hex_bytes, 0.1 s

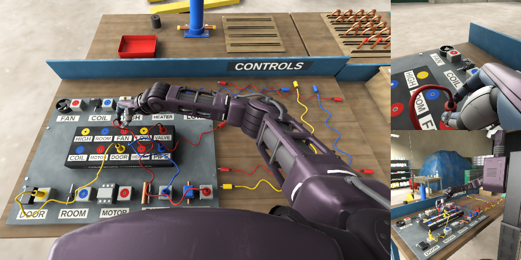R -245 509 294, -47 79 -41, -67 -1 75, 4, tips 13 27 104, 13 51 105, 6 38 53, -9 35 47, -18 34 43. Base. Head 0 62. Camera 607, 0 88 47, 100 0 0

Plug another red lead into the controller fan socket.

7FD80B817800800800FFF800800800800800800800800800800800800800800800800800800800800
